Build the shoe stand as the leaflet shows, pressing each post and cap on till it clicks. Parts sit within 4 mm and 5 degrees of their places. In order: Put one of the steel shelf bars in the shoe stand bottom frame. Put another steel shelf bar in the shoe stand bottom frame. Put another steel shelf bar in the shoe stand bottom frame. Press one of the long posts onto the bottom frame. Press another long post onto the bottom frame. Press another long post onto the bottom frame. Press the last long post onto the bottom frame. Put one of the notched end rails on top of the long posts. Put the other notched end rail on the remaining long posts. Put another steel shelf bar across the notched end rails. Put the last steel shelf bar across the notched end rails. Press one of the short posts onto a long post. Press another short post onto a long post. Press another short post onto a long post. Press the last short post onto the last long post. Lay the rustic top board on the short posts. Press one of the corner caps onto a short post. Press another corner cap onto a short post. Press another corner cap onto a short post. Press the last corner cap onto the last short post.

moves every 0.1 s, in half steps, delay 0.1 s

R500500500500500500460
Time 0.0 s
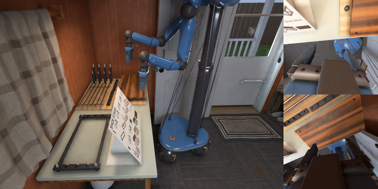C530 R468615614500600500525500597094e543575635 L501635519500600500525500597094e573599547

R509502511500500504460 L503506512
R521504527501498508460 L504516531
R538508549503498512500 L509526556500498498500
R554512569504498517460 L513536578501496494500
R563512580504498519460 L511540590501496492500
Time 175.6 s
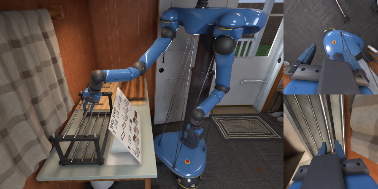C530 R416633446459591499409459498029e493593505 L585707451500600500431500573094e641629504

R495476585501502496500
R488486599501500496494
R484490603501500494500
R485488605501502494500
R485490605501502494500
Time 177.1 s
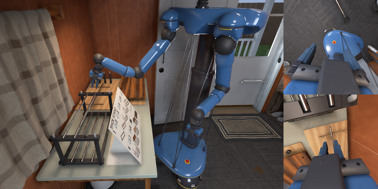C530 R405640527474596500404474500023e490616546 L585707451500600500431500573094e641629505

R485554589501500494500
R485554587501502496500
R485554587501502496500
R486554589501500496500
R484552589501500496500
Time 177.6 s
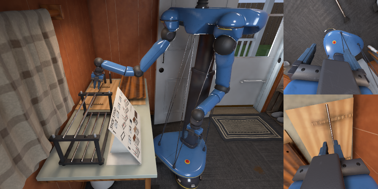C530 R400655552479598500402479501023e490618557 L585707451500600500431500573094e641629505

R483550585499500496500
R482546579499500496500
R488534560
R491518537
R496508519502500500500
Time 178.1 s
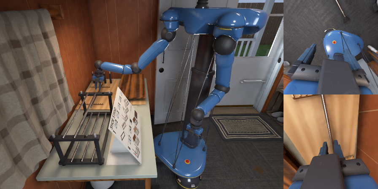C530 R396667573482598499402482501023e486615567 L585707451500600500431500573094e641629505

R498502509
hold
R500500502
hold
R500500500
hold
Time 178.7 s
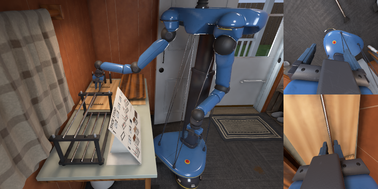C530 R395668575483598500402483500023e485614568 L585707451500600500431500573094e641629504

hold
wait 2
R496520499500502500500
R494540499
R494548499
R492548500
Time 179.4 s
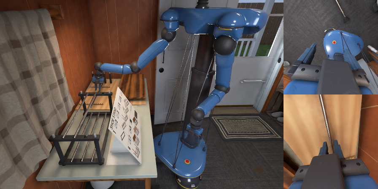C530 R394673574483598500402483501023e484613568 L585707451500600500431500573094e641629504

R492542500
R494532499
R498518498
hold
hold
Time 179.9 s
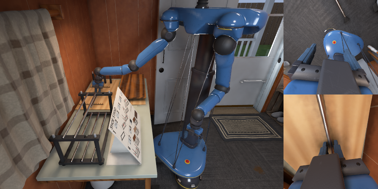C530 R392683574483599500401483501023e481610568 L585707451500600500431500573094e641629505

R500498500500500500477
hold
hold
hold
hold
hold
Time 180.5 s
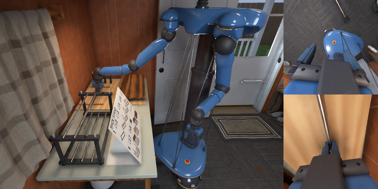C530 R392683574483598500402483501011e481610568 L585707451500600500431500573094e641629504

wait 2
R500478500
R502456500
R505434495499500504500
R508416490499500506500
R511404483500500510500
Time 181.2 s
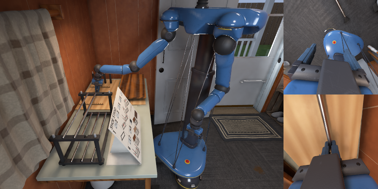C530 R393674574481598500402481501011e484612568 L585707451500600500431500573094e641629504

R514398477501500514500
R515396474501498514500
R515396472501498514500
R516402460500500512500
R517412443500500510500
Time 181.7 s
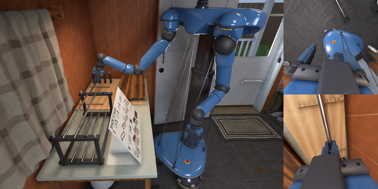C530 R396646568469595500405469501011e490618565 L585707451500600500431500573094e641629504

R520426427500498508500
R523442412499498506500
R523460403501500504500
R522474399500500502500
R521484396
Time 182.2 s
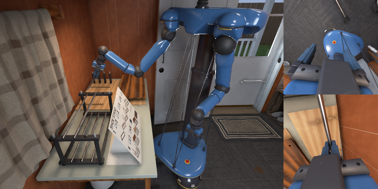C530 R403628547462592501408462500011e491618555 L585707451500600500431500573094e641629504

R521492396
R521498394500498498500
R521502394
R521504396500498498500
R521504396499498496500
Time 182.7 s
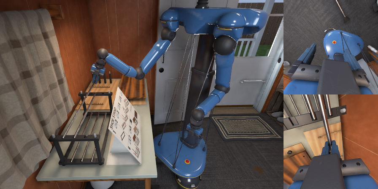C530 R409626517462593501407462500011e492617541 L585707451500600500431500573094e641629504

R523504395
R523504395499500496500
R523506395499500494500
R525504395499498494500
R527502394499498494500
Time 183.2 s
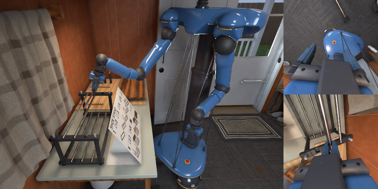C530 R415628488466594501406466499011e493611527 L585707451500600500431500573094e641629504

R528502396498498492500
R530502396500498490500
R532502397500500488500
R531502404498500490500
R527506415498498490500
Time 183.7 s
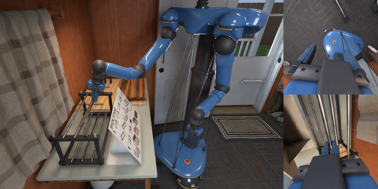C530 R424629458474597501403474498011e493599511 L585707451500600500431500573094e641629504

R517516445
R508522478500500498500
R501518496
R500510498
hold
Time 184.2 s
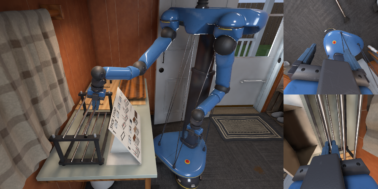C530 R428633446479598500402479498011e493591504 L585707451500600500431500573094e641629504

hold
hold
hold
hold
R499502504
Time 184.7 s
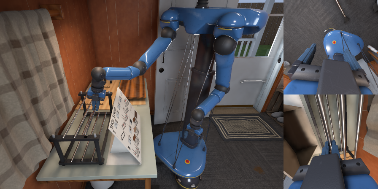C530 R428634445479598500402479498011e493591503 L585707451500600500431500573094e641629504

R499506504502500500500
R498508502
R500508500
R500508502
R502508500
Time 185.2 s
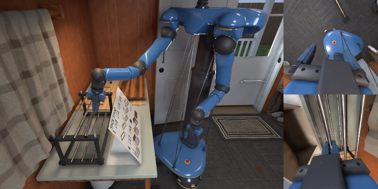C530 R428636446479598501402479498011e493591504 L585707451500600500431500573094e641629504

R501504496
R501502494
R499504496
R500508498498500500500
R500508502
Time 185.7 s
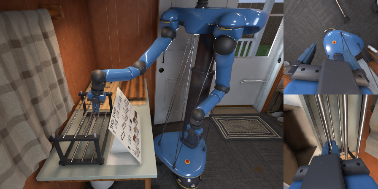C530 R428638445479598501402479497011e493591503 L585707451500600500431500573094e641629504

R500508502498500500500
hold
hold
R500500502500500498518
hold
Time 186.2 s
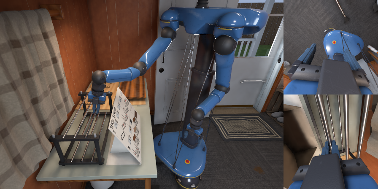C530 R428639445479598500402479498011e494592504 L585707451500600500431500573094e641629504

hold
R500496500
R504476501
R507458507498500502500
R504458528497504505500
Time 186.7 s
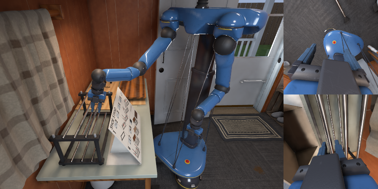C530 R428636445479598499402479498029e493592504 L585707451500600500431500573094e641629504

R499468555495508505500
R492480581491510506500
R488490599487512509507
R485494605487514509500
R485496605489514508500
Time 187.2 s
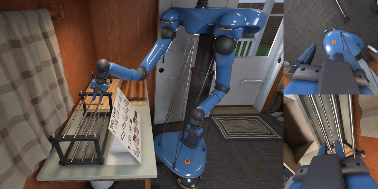C530 R427629465472596493404473509029e496606515 L585707451500600500431500573094e641629504

R484496603489514508500
R488498602489514506500
R491500604491514506500
R491502604491514504500
R491504604490514502500
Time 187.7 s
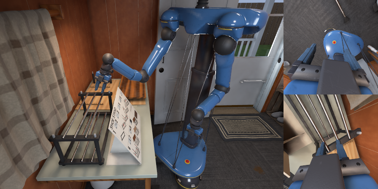C530 R423628494465593487408468524036e500619533 L585707451500600500431500573094e641629505

R493506604490514502500
R495508603490514502500
R495508603490514500500
R497508605489514498500
R497510605491514498500
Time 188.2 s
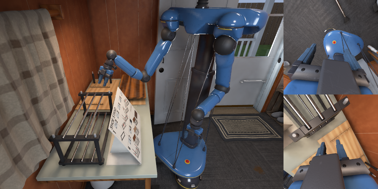C530 R421630523462591482413471540036e503626549 L585707451500600500431500573094e641629505

R499512602491514498500
R499512602489514498500
R499514602489512498500
R499512602491512498500
R499512604491514496500
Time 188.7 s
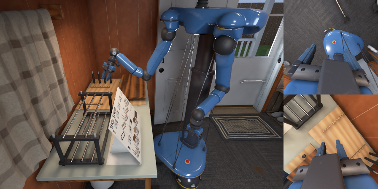C530 R420634552461590478418478553036e507629562 L585707451500600500431500573094e641629505

R499512602491514496500
R499512602491514498500
R499510604490514500500
R499508604490514500500
R499508602492514500500
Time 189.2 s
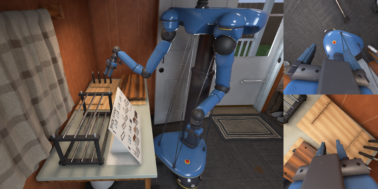C530 R419637582460588474426486565036e507628574 L585707451500600500431500573094e641629505

R499508602492514500500
R497508605490514500500
R497508605490514500500
R499506604492514500500
R499506604492514502500
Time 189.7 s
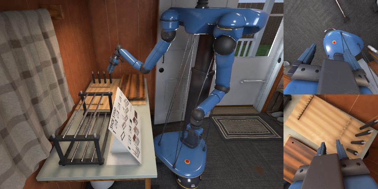C530 R418639611457586471435493576036e505624588 L585707451500600500431500573094e641629505

R499506602490516502500
R498506600490514502500
R499504594492512502500
R498502570496510501500
R499500543498508500500
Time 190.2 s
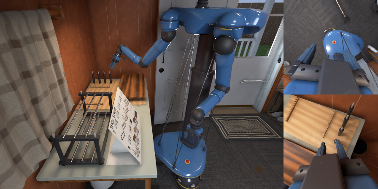C530 R418641638452582469445499584036e502616603 L585707451500600500431500573094e641629505

R500500520
R500500508500502500500
R499500504
hold
hold
